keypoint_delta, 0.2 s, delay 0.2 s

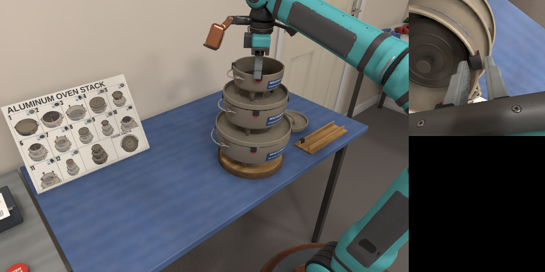R 151 384 882, 0 100 0, -11 0 -99, 21. Camera 762, -1 57 82, 100 1 0

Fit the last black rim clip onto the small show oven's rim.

R537465524512499498489499504
